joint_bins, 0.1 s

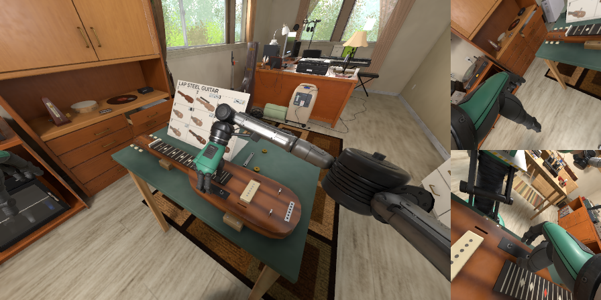R joints 83 10 -74 65 109 -97 -91, 466 40 901, -1 1 -100, -83 55 1, 37, tips 15 20 125, 24 71 126, 7 72 126, -10 42 60, -22 40 54. L joints 113 116 -89 135 69 -79 47, 364 452 1008, 1 -1 -100, -88 -47 0, 96, tips 15 12 123, 21 -106 124, 4 -106 125, -13 -107 122, -28 -104 102. Torso joints 226. Base. Head 0 30. Camera 155 0 1288, 78 0 -62, 0 -100 0

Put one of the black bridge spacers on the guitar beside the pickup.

128 129 128 129 128 128 129 98 128 127 128 128 129 128 128 129 128 128 128 129 128 128 128 128 128 128 128 128 128 128 255 128 128 128 128 128 128 128 128 128 128 128 128 128 128 128 128 128 128 128 128 128
